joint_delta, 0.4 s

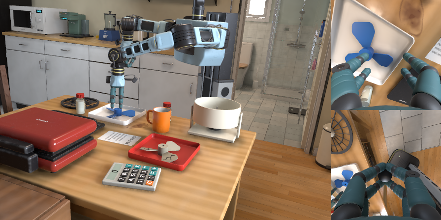R joints 97 55 -92 124 96 -91 -138, 385 -168 204, -1 0 -100, -89 -46 1, 0, tips 20 -6 130, 19 6 131, -19 4 129, -19 -8 129. L joints 95 28 -114 78 99 -70 -64, 542 147 85, 0 1 -100, 37 93 1, 68, tips 19 42 131, 19 -42 131, -19 -42 131, -19 42 131. Torso joints 658. Base. Camera 972 1450 498, -44 -84 -30, -89 45 6

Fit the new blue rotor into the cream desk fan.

R504500503499505496500501t499507497i500487494m500492497r500509497 L512447498524509504589501t500501500i500500500m500500500r500500500 T496 B500500500
